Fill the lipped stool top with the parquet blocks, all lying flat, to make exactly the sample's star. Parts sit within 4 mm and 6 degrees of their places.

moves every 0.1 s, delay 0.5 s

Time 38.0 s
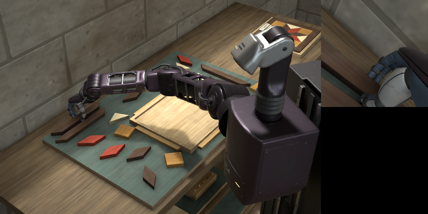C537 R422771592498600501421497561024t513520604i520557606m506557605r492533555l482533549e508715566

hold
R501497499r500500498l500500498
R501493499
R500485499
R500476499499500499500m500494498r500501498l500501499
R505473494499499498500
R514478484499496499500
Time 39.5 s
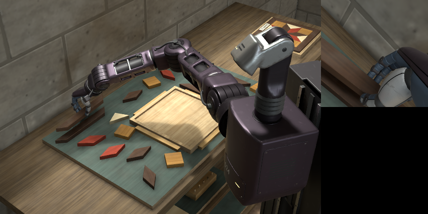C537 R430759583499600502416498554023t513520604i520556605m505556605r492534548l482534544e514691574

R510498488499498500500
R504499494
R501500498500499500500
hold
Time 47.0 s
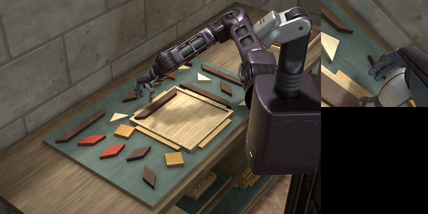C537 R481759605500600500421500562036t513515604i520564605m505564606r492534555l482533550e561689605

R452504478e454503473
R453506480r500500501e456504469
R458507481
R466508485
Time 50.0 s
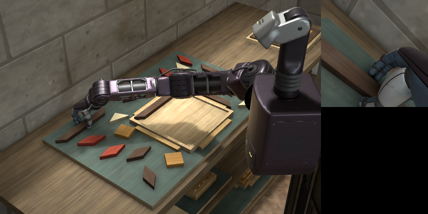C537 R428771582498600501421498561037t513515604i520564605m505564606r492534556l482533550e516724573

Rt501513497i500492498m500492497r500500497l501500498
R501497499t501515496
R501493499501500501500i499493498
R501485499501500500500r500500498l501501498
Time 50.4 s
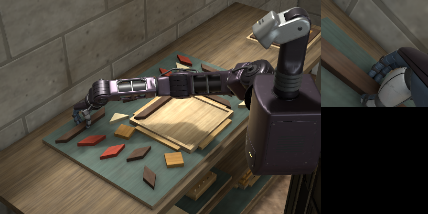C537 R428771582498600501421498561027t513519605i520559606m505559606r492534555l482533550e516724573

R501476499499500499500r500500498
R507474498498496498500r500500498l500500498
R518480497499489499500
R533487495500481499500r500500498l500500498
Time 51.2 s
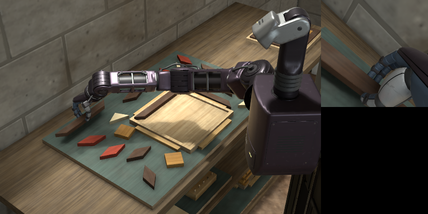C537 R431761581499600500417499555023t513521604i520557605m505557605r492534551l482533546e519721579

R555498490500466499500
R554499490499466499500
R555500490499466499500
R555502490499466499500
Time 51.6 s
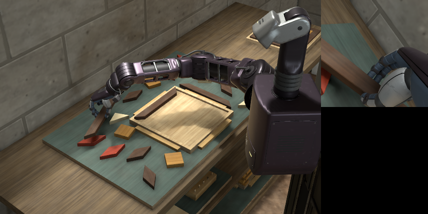C537 R449758579499600501402499522023t513521604i520557605m505557605r492534549l482533544e534717592

R555505491500466499500
R550505492500469500500
R542505493499473500500
R531506494499480500500
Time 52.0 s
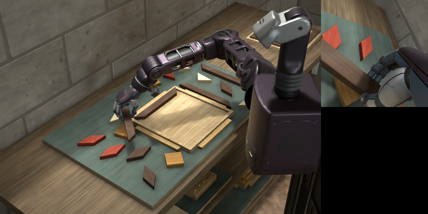C537 R474758575500600501405500468023t513521604i520557605m505557605r492535548l482534543e557698604

R522506496500486500500
R513505498500492500500
R505502498
hold
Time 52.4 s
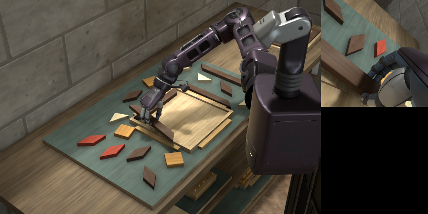C537 R495760572499600501428500431023t513521604i520557605m505557605r492535548l482534543e565682605

R500500499500500499500
R500500499
hold
R499502500499500499500
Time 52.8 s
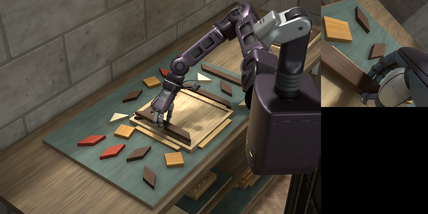C537 R501761571499600500438499421023t513521604i520557605m505557605r492535548l482534543e567681605

R499506501495500497500
R499508501494500497500
R499508500
R499506500
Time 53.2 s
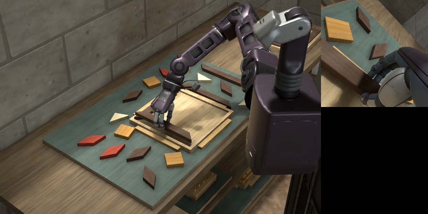C537 R501762571500600500438500421023t513521604i520557605m505557605r492535548l482534543e567681605

R497503501
R496500501
R496500501
R497501501
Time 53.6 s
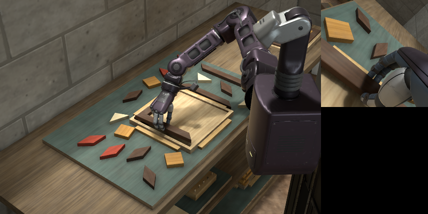C537 R501765572503600494438497421023t513521604i520557605m505557605r492535548l482534543e565684605

R498502500502500501500
R499502499502500502500
R500503498502500503500
R500502498502501503500
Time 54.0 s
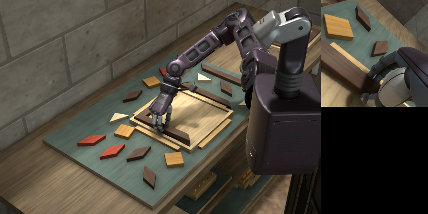C537 R500765572503600494438497421023t513521604i520557605m505557605r492535548l482534543e565686606

R499501497
hold
hold
R499500499
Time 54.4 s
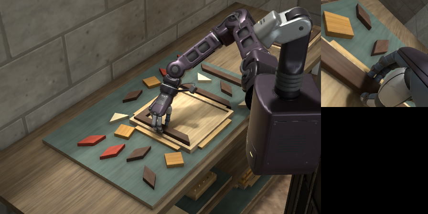C537 R500767572501600496439497421023t513521604i520557605m506557605r492535548l482534543e565686606

hold
hold
Rt501510498i499495499m500495499r500501499l500501499
Rt500504500i500498500m500498500l500501500
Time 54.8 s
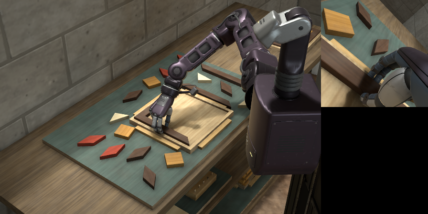C537 R500767572499600497438497422023t513521604i520557605m506557605r492535548l482534543e565686606

Rt500499500i500501500m500501500r500499500l500500501
Rt500497500i500503500m500503500r500499501l500499501
Rt500497500i500504500m500504500
hold
Rt500499500
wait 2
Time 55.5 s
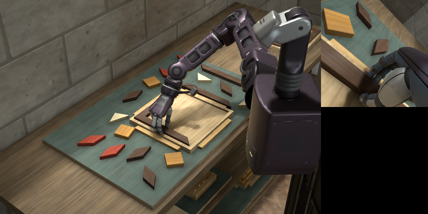C537 R499767572499600497438497422026t513519605i520557605m506558605r492535548l482535544e565686606

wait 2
R500499499
R500496499
R500488498502500499500i500501500m500501500r500500501l501500501
R500483498503500499500l501499502
R500487498r500500504l501499504
R500494499501500500500l500499504
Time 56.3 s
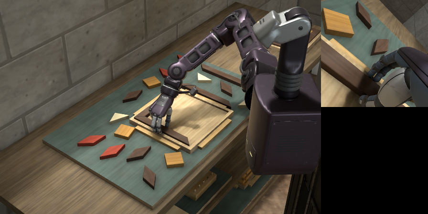C537 R499767572499600497438497422031t513517605i520561605m506561605r492534548l481534544e565686606

hold
Rr500500502
Rl500500502
Rr500500502
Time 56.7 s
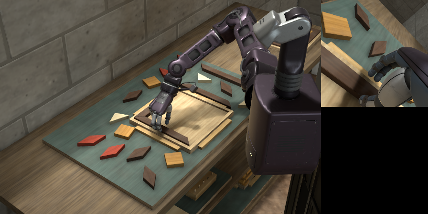C537 R499762572500600500438500422032t513517605i520562605m506562605r492534549l482533545e566683605

R499500498
Rr500500502
R499500498
hold
hold
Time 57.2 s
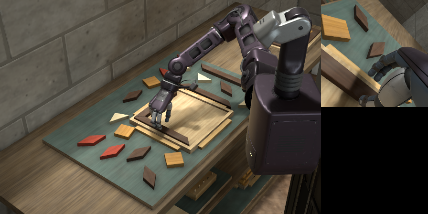C537 R499762572500600500438500422032t513517605i520562605m506562605r492534554l482533550e566682605

hold
R490496500500498500500t499488500i500511500m499512500
R478493500500495500500t499484500i500516500m499516500
R465493501500492500500
R457495501500490500500
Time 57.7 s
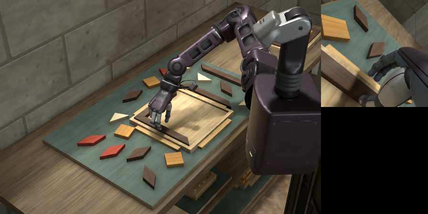C537 R499762572500600500438500422032t513517605i520562605m506562605r492534556l482533550e566683605

R454498501501490500500
R454501501501490500500
R460504501500491500500e461531483
R469507501500493500500e465522483
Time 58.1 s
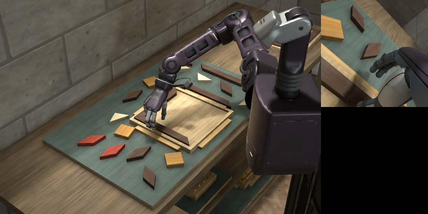C537 R491760572500600500443500418059t512504605i520576606m505576605r492534556l482533550e561691605

R478507500501495500500e474515486
R486508500501497500500
R494504500
hold
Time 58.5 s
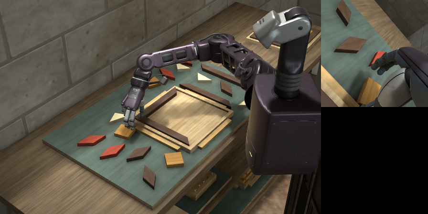C537 R473760573500600499456500410064t512501605i520578605m505578605r492534556l482533550e546708600

hold
hold
R500500499
hold
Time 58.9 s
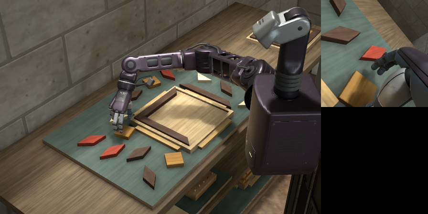C537 R466763573501600500460500408064t512501605i520578605m505578605r492534556l482533550e538713595

R500504499500499501500
R501511499
R502515499
R501514499
R501511499
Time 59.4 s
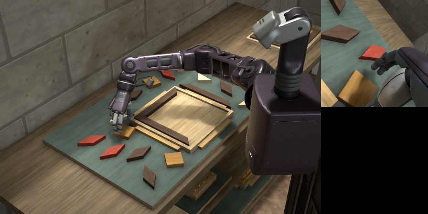C537 R466763573501600500460500408064t512501605i520578605m505578605r492534556l482533550e538713595

R500508499
R501504499
R501501499
hold
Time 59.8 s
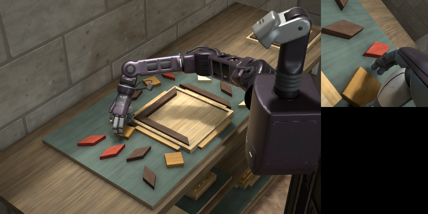C537 R466768573500600500461500408064t512501605i520578605m505578605r492534556l482533550e538715594

hold
hold
hold
hold
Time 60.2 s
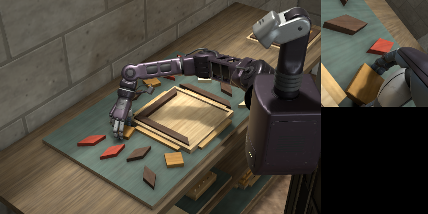C537 R466771573500600500461500408064t512501605i520578605m505578605r492534556l482533550e537716594

hold
Rt501510500i500490500m500490500
Rt501504500i500498500m500498500r500500499l501500499
Rt500503500i500497500m500497500r500499500l501500500
Rm500499500
Rt500505500i500496500m500496500r500500499
Rt500510500i499494500m500494499r500500498l500500498
Rt501512500i499494500m500494499r500500497
hold
R501497500t501512499i500494500m500493499r500500498l501500498
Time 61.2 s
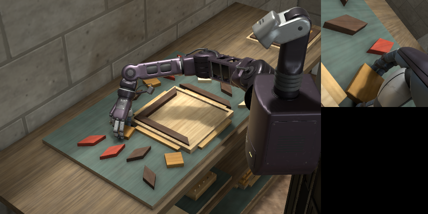C537 R466771573500600500461500408055t513505605i520573606m505573605r492533556l483533550e537716594

R501493500r500500498
R501485499t500512499r500500498l501500498
R500476499
R502474500500504500500r500500498l500500498
R506482502500510500500
R512491504500518500500
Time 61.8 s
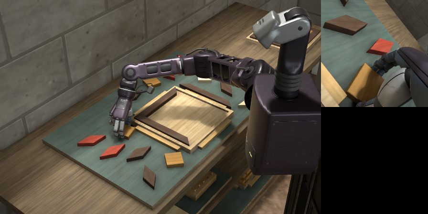C537 R466770573500600500461500408051t513507605i520571606m505571605r492533552l483533547e538716594

R516494506500525500500r499501498l500501499
R518494507500528500500
R518495507500529500500
R518497507500530500500
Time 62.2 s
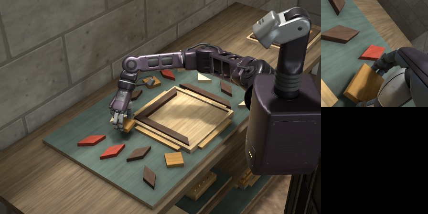C537 R467761574500600500455500411051t513507605i520571606m505571605r492533550l483533545e541712597

R518498508500530500500r500501499l500501499
R518498508499530500500
R518498507499530500500
R518499506499530500500
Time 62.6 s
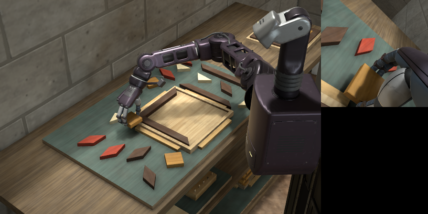C537 R473759577500600501429500430051t513507605i520571606m505571605r492534548l482534544e550705602

R518500507500530500500
R517501508500531500500
R517501508500531500500
R517502508500531500500
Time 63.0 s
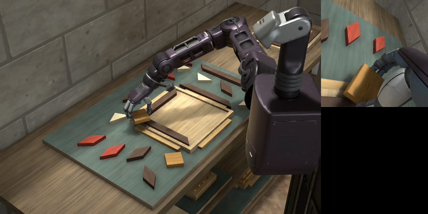C537 R481759581500600500404500471051t513507605i520571606m505571605r492535547l482535543e562689605

R517503508500531500500
R515503507500528500500
R513503505500524500500
R510503503500518500500
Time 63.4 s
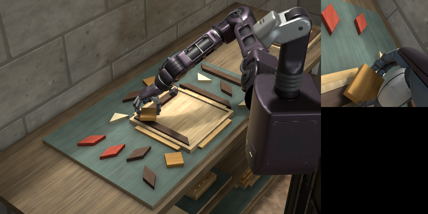C537 R488759584500600500400500509051t513507605i520571606m505571605r492535547l482535543e565684605

R507504502500512500500
R504503501500507500500
hold
hold
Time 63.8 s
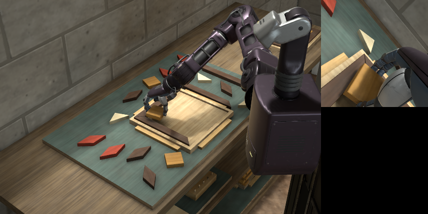C537 R495760588500600500414500552051t513507605i520571606m505571605r492535547l482535543e567683605

R500499499
hold
R499502499
R499508499
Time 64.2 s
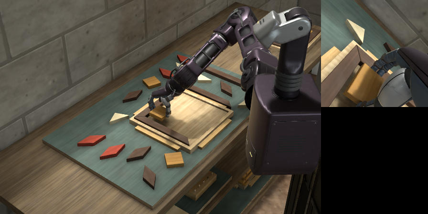C537 R497762589500600500421500562051t513507605i520571606m505571605r492535547l482535543e566684605

R499512498
R499512498
R499510498
R499506498
R499503497
R499501497
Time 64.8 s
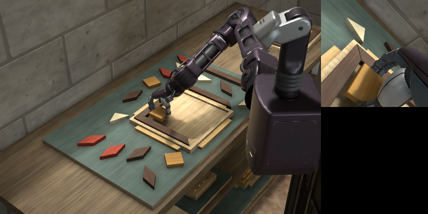C537 R497763589500600500421500562051t513507605i520571606m505571605r492535547l482535543e566685605

R499500498
hold
hold
hold
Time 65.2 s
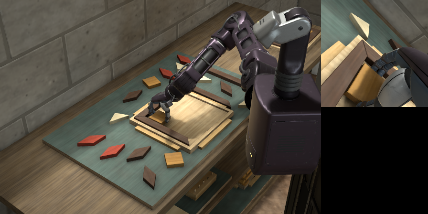C537 R497767588500600500421500562051t513507605i520571606m505571605r492535547l482535543e564689606

hold
R499500499
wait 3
Rt500506500i500497500m500497500r500501500
Rt501500500i501500500m500499500r500500499
Rt500498500i500502500m500502500r500499500
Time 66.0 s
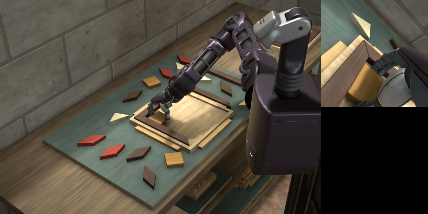C537 R496768588500600500421500562051t512507605i520571606m505571605r492535547l482535543e564689606

Rt500497500i500504500m500504500r500499500
hold
Ri500502500r500501500
R500496499m500502500r500500501l500500501
R500490499
R507487493500500498500r500499503l500499503
R520491483498501497500r500499503
R530496475497501496500t501499500i500501500r500500506l501498504
R534499472496500495500
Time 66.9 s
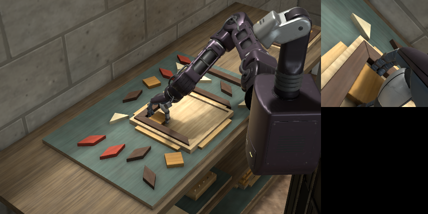C537 R496768588500600500421500562058t512504605i520575606m505575605r492534547l482535543e564689606

R527503478497500496500l500499503
R513509489r500500502
R500510498l500500501
R492506504
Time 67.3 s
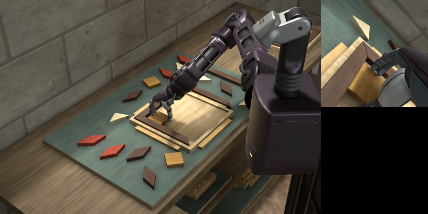C537 R500764585502600499421502562059t512503605i520575606m505576605r492534550l482534546e565686606

R490501506
R490499506m501500500l500500501
R491500505
R494500503
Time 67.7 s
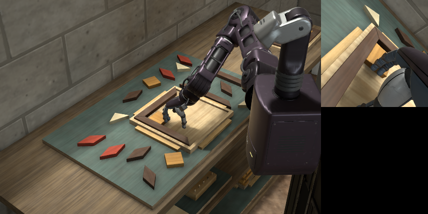C537 R510766576506600495422508562061t513503605i520576606m505576605r492534555l482533549e566685606

Rm500502500
R498500500m500504500
R499500499m500505500
R502500497m500506500
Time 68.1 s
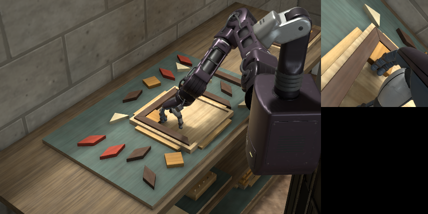C537 R507767579507600495422508562060t513503605i520576606m505576605r492534555l482533550e566686606

R503497496i500501499m500507500
R503491496
R502489497m500501500
Rm500498500
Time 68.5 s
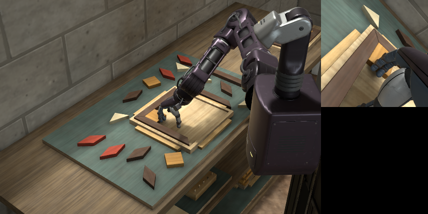C537 R506767579507600495422508562058t513503605i520575606m505572605r492534555l482533550e565686606

R500498499
Rm500498500
Ri500500501
R494497506500503500500t500504500i500494501m500495500
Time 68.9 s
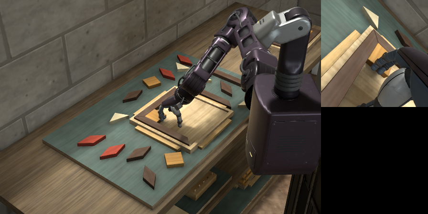C537 R507764578507600495422508562062t513503605i520576605m505579605r492534555l482533550e566684605

R484491517500510500500m500495500
R472488531501518500500t500504500i500496500m500495500
R462488544501525501500t500504500i500498500m500497500
R458491551502529501500l501500499
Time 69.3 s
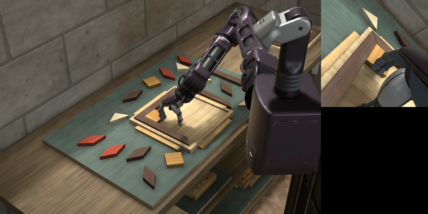C537 R507763578507600495422508562061t513503605i520576605m505577605r492534555l482533550e567684605

R460494551502530501500l501500500
R469497542502526501500t500503500i500498500m500498500e474524496
R482499527502518501500t500499500i500501500m501500500e480509497
R490498516502512501500t499500500i500500499e484498498
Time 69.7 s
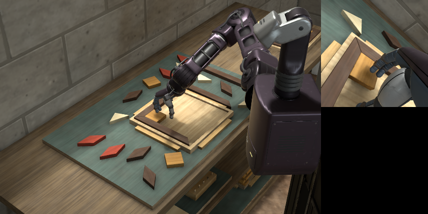C537 R497759590505600494438508578051t513507605i520571606m505571605r492534555l482533550e564687606

R493499513502510500500t500499500
R493499514502510500500e487497498
R493500513501509500500m499500500e485493498
R491499516501512501500
